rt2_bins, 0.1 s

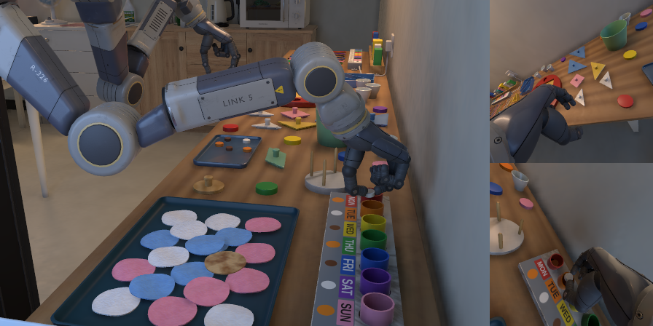R 663 -54 54, 0 0 -100, 87 50 0, 4, tips 18 32 107, 18 60 108, 6 44 69, -10 41 61, -21 40 55. L 261 552 142, 0 0 -100, -94 -34 0, 45, tips 16 -17 124, 24 -77 126, 6 -77 125, -10 -41 66, -21 -39 59. Base. Camera 621 -814 384, -19 92 -35, 98 21 -1

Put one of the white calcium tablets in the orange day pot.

0 129 128 128 128 128 128 251 128 128 128 128 128 128 128 128 128 128 128 128 128 128 128 128 128 128 128 128 128 137 128 128 128 128 128 128 128 128 128 128 128 128 128 128 128 128 128 128
